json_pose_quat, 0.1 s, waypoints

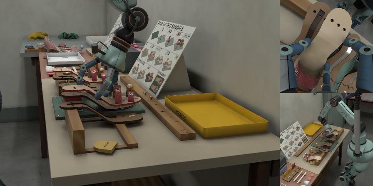R 357 -111 90, -51 -5 -86, -7 100 -2, 81, tips 0 -47 147, 42 25 147, -42 25 147. Base. Camera 191 -1159 377, 27 92 -27, 96 -28 1
{"arm": {"position": [0.357, -0.111, 0.090], "rotation": [0.268, 0.030, -0.963, 0.018], "gripper": 0.081, "thumb": [0.000, -0.047, 0.147], "index": [0.042, 0.025, 0.147], "middle": [-0.042, 0.025, 0.147]}, "base": [0.000, 0.000, 0.000]}

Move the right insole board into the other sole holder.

{"arm": {"position": [0.354, -0.139, 0.090], "rotation": [0.267, 0.031, -0.963, 0.021], "gripper": 0.066, "thumb": [0.000, -0.037, 0.146], "index": [0.039, 0.018, 0.147], "middle": [-0.040, 0.018, 0.147]}, "base": [-0.001, 0.000, 0.000]}
